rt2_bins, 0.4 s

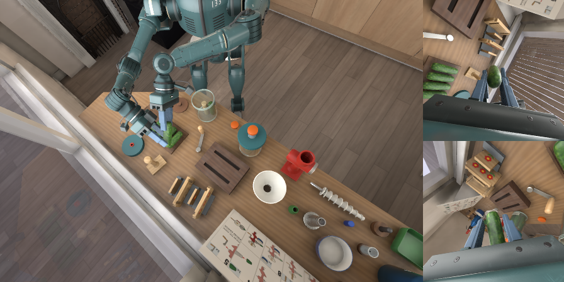R 673 -110 241, 43 62 -65, -76 -14 -63, 40. L 632 -96 282, 68 -11 -72, 70 -19 69, 29. Base. Camera 906 170 885, -33 -15 -93, -7 99 -14

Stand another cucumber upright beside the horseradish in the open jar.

0 127 115 132 127 126 130 154 128 128 128 128 128 128 197 128 128 128
